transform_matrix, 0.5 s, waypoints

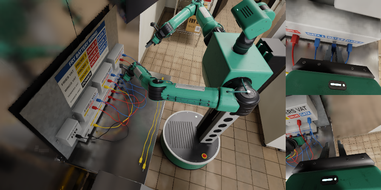R 498 -408 258, 60 -16 -79, -26 -97 0, 28. L 696 -203 62, 58 -16 -80, -26 -97 0, 14. Base. Camera 558 693 1043, -3 -61 -79, -100 -2 5
right matrix: 0.760 -0.260 0.596 0.498 -0.206 -0.966 -0.158 -0.408 0.616 -0.002 -0.787 0.258; gripper: 0.028
left matrix: 0.769 -0.260 0.584 0.696 -0.206 -0.965 -0.160 -0.203 0.606 0.003 -0.796 0.062; gripper: 0.014
base: 0.000 0.000 0.000

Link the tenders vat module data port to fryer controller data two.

right matrix: 0.760 -0.260 0.596 0.499 -0.206 -0.966 -0.158 -0.408 0.616 -0.003 -0.788 0.257
left matrix: 0.768 -0.260 0.585 0.709 -0.205 -0.966 -0.159 -0.207 0.606 0.002 -0.795 0.062; gripper: 0.000
